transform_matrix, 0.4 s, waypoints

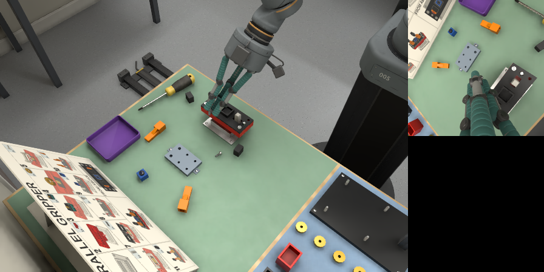R 433 -304 133, 59 -12 -80, -26 -97 -4, 14. Base. Camera 840 80 809, -40 -41 -82, -69 73 -3
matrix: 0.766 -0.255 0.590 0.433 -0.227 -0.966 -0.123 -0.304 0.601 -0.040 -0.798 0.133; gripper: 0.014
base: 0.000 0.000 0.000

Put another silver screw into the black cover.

matrix: 0.742 0.296 0.601 0.412 0.395 -0.918 -0.036 -0.290 0.541 0.265 -0.798 0.131; gripper: 0.010
